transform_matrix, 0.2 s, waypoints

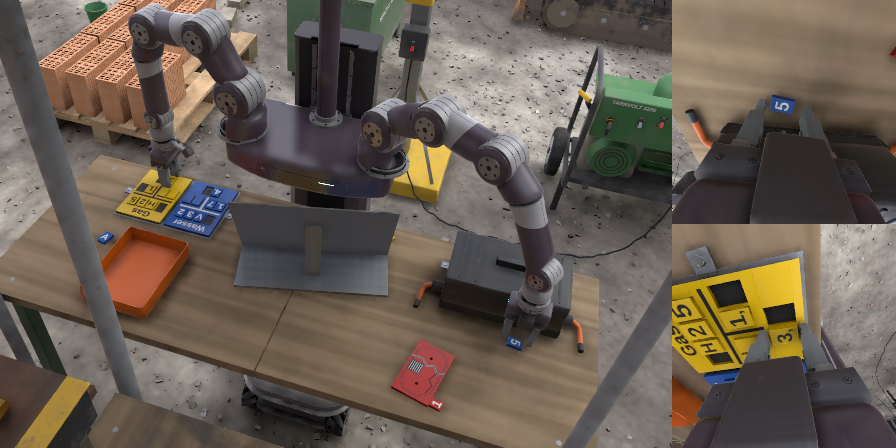R 16 -457 26, 0 1 -100, -100 0 0, 45. L 271 602 45, 0 -1 -100, -8 -100 1, 50. Base. Camera 1286 403 1270, -70 -18 -69, -30 95 5
right matrix: 0.000 -1.000 0.001 0.016 -1.000 0.000 0.008 -0.457 -0.008 -0.001 -1.000 0.026; gripper: 0.045
left matrix: 0.997 -0.075 -0.001 0.271 -0.075 -0.997 -0.005 0.602 -0.001 0.005 -1.000 0.045; gripper: 0.050
base: 0.000 0.000 0.000

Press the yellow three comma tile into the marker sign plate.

right matrix: -0.002 -1.000 0.004 0.015 -1.000 0.002 0.006 -0.457 -0.006 -0.004 -1.000 0.036
left matrix: 0.997 -0.077 -0.001 0.272 -0.077 -0.997 -0.006 0.603 -0.001 0.006 -1.000 0.045
